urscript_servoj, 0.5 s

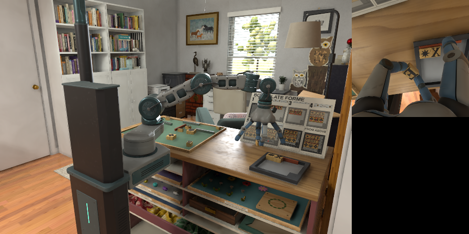R joints -20 83 57 41 5 84 81, 447 -404 95, -3 3 -100, -85 -52 0, 30, tips 0 -23 158, 105 0 151, 0 25 158, -105 0 151. Torso joints 593. Base. Camera -655 -725 500, 78 57 -26, 59 -81 -1
servoj([-0.3541, 1.4460, 0.9863, 0.7226, 0.0798, 1.4731, 1.4204])
rq_move(208)
set_thumb([0.000, -0.023, 0.158])
set_index([0.105, 0.000, 0.151])
set_middle([0.000, 0.025, 0.158])
set_ring([-0.105, 0.000, 0.151])
set_torso([0.593])
set_base([0.000, 0.000, 0.0000])

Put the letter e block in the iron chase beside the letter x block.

servoj([0.1798, 0.9902, 1.1109, 0.5941, -0.0920, 1.4671, 2.1019])
rq_move(231)
set_thumb([0.000, -0.018, 0.156])
set_middle([0.000, 0.017, 0.155])
set_torso([0.591])
set_base([0.000, 0.000, -0.0002])
